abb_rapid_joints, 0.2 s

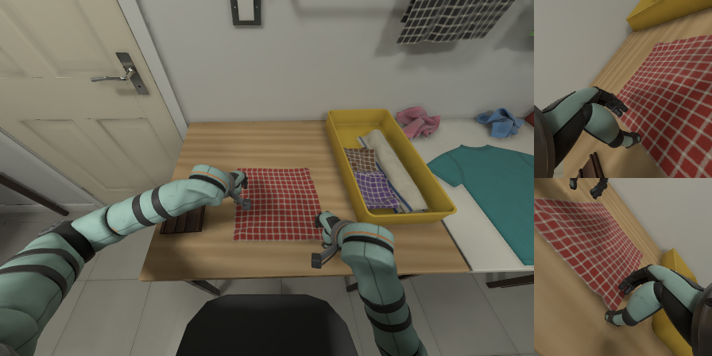R joints 0 9 -24 144 36 -124 61, 329 -147 41, -4 -1 -100, 100 9 -4, 42, tips 13 12 104, 18 66 105, 3 66 105. L joints 45 39 -50 121 56 -101 93, 451 77 55, 0 -6 -100, -98 21 -1, 41, tips 12 -13 105, 17 -66 106, 3 -67 105. Torso joints 235. Base. Head 0 46. Camera 142 0 551, 59 0 -80, 0 -100 0
T_ROB_R: MoveAbsJ [-0.1,9.1,-23.6,143.7,36.2,-124.2,61.3], vmax, fine, tool0;
T_ROB_R: g_MoveTo 41.6;
T_ROB_R: Set_thumb [12.7,12.2,104.4];
T_ROB_R: Set_index [17.6,66.4,105.2];
T_ROB_R: Set_middle [3.3,66.4,104.9];
T_ROB_L: MoveAbsJ [45.4,39.4,-50.4,121.3,55.8,-101.1,92.5], vmax, fine, tool0;
T_ROB_L: g_MoveTo 41.4;
T_ROB_L: Set_thumb [12.2,-12.6,104.6];
T_ROB_L: Set_index [17.4,-66.0,105.6];
T_ROB_L: Set_middle [3.2,-67.1,105.3];
Set_torso [235.0];
Set_base [0.0,0.0,0.0];
Set_head [-0.1,45.8];

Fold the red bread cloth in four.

T_ROB_R: MoveAbsJ [0.9,11.1,-24.4,143.3,35.7,-122.9,63.2], vmax, fine, tool0;
T_ROB_R: g_MoveTo 41.7;
T_ROB_R: Set_thumb [12.9,12.1,104.2];
T_ROB_R: Set_index [17.6,67.1,105.2];
T_ROB_R: Set_middle [3.3,66.5,104.9];
T_ROB_L: MoveAbsJ [43.0,37.9,-52.5,127.8,56.1,-112.2,102.2], vmax, fine, tool0;
T_ROB_L: Set_thumb [12.3,-12.3,104.6];
T_ROB_L: Set_index [17.4,-66.2,105.7];
T_ROB_L: Set_middle [3.0,-67.8,105.3];
